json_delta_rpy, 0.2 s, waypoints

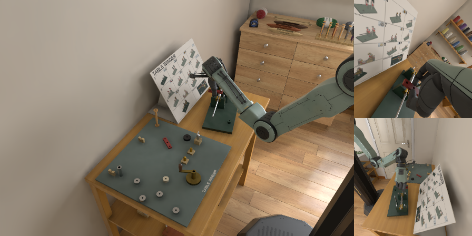R 546 -381 130, -13 -5 -99, 8 -100 4, 4, tips 22 39 129, 24 71 131, 8 54 76, -13 52 67. Base. Camera 332 761 976, 26 -70 -66, -94 -34 -2

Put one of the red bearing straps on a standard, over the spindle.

{"arm": {"position": {"x": -11.6, "y": -18.2, "z": -7.1}, "rotation": {"roll": -0.2, "pitch": 0.4, "yaw": -1.6}, "grip": 0.00, "thumb": {"thumb_x": 0.9, "thumb_y": 6.4, "thumb_z": -2.5}, "index": {"index_x": 0.9, "index_y": -5.7, "index_z": -3.3}, "middle": {"middle_x": 0.0, "middle_y": 0.0, "middle_z": -0.1}, "ring": {"ring_x": 0.0, "ring_y": 0.0, "ring_z": -0.1}}}
